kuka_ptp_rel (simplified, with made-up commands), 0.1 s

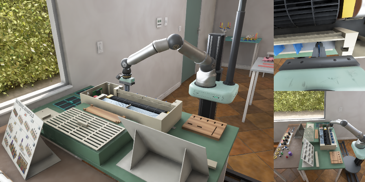R joints 21 54 -43 81 41 59 -72, 462 -443 89, 1 0 -100, 0 -100 0, 3. Torso joints 498. Base. Camera 1522 414 688, -74 -54 -40, -58 82 -2

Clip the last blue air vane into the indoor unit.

PTP_REL {A1 0.03, A2 0.41, A3 0.23, A4 0.18, A5 0.34, A6 -0.54, A7 -0.18}
GRIP(0.0)
